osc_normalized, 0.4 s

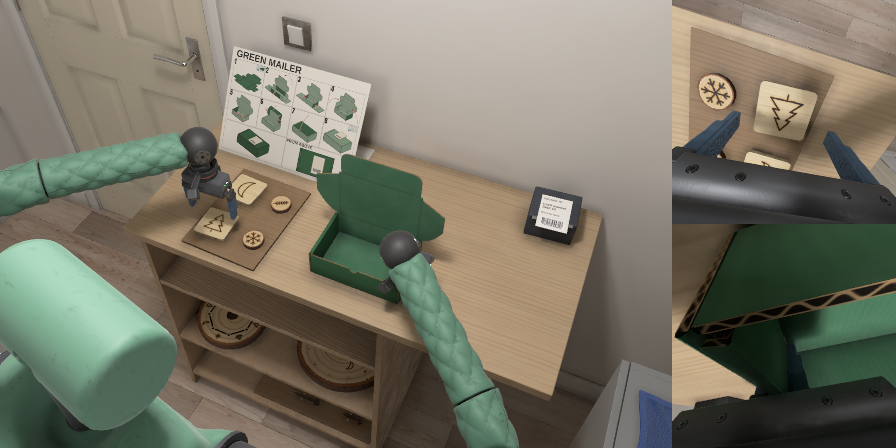R 855 -148 906, 54 -1 -84, 0 100 -1, 9. L 770 369 963, 1 0 -100, -4 100 0, 109. Base. Camera -116 -422 2172, 60 30 -75, 43 -90 -2

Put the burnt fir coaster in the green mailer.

[0.000, 0.000, 0.000, 0.000, 0.000, 0.000, 1.00, -0.004, -0.017, 0.001, 0.000, 0.000, 0.000, -0.99, 0.000, 0.000, 0.000]
